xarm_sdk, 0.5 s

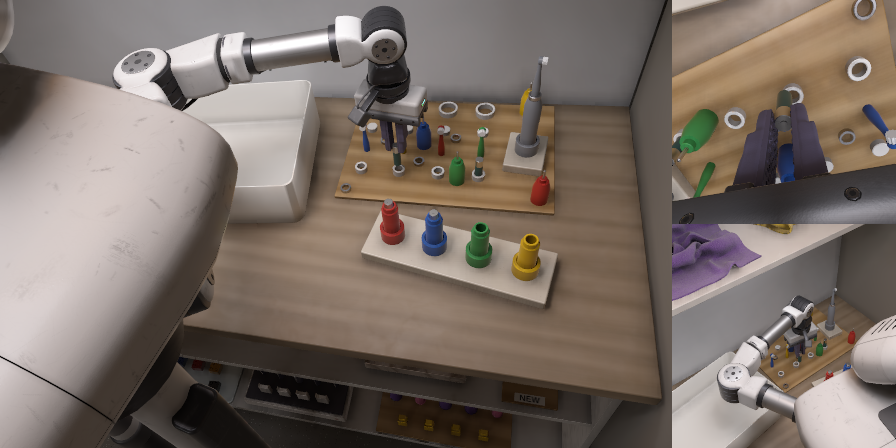R 705 -98 102, 1 -1 -100, 0 100 -1, 13. Base. Camera 52 -391 800, 51 36 -78, 40 -90 -16
arm.set_servo_cartesian([704.8, -97.7, 102.1, -179.5, 0.5, 180.0])
arm.set_gripper_position(97)
base.move(0.0, 0.0, 0.0)

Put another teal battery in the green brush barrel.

arm.set_servo_cartesian([621.4, -167.2, 144.9, -179.5, 0.3, 180.0])
arm.set_gripper_position(0)
base.move(-0.3, 0.1, 0.0)
